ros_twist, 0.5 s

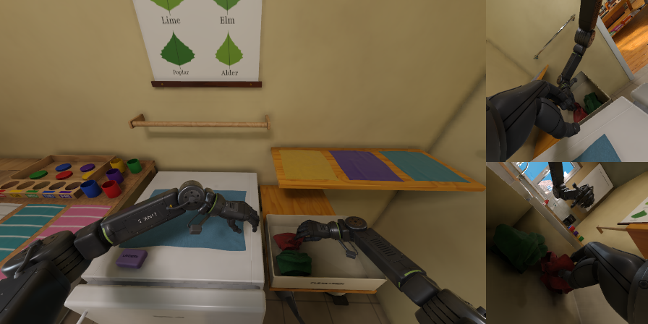R 501 -229 43, 12 56 -82, 8 82 57, 0, tips 19 41 102, 17 57 107, 3 41 103, -11 41 102, -23 42 92. L 434 -11 211, -1 -31 -95, 0 95 -31, 34, tips 12 -16 104, 18 -63 105, 3 -63 106, -11 -63 102, -23 -65 92. Base. Head 0 34. Camera 140 -1 663, 82 0 -57, 0 -100 0

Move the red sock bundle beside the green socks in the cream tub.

right_twist: {linear: {x: 0.000, y: 0.000, z: 0.000}, angular: {x: 0.00, y: 0.00, z: 0.00}}
right_gripper: {position: 0.014}
right_thumb: {thumb_x: -0.011, thumb_y: -0.057, thumb_z: 0.022}
right_index: {index_x: 0.002, index_y: 0.027, index_z: 0.009}
right_middle: {middle_x: 0.001, middle_y: 0.025, middle_z: 0.006}
right_ring: {ring_x: 0.000, ring_y: 0.013, ring_z: 0.000}
right_little: {little_x: 0.002, little_y: 0.014, little_z: 0.000}
left_twist: {linear: {x: 0.000, y: 0.000, z: 0.000}, angular: {x: 0.00, y: 0.00, z: 0.00}}
left_gripper: {position: 0.034}
left_thumb: {thumb_x: 0.000, thumb_y: 0.000, thumb_z: 0.000}
left_index: {index_x: 0.000, index_y: 0.000, index_z: 0.000}
left_middle: {middle_x: 0.000, middle_y: 0.000, middle_z: 0.000}
left_ring: {ring_x: 0.000, ring_y: 0.000, ring_z: 0.000}
left_little: {little_x: 0.000, little_y: 0.000, little_z: 0.000}
cmd_vel: {linear: {x: 0.000, y: 0.000}, angular: {z: 0.000}}
head: {pan: 0.00, tilt: 0.00}
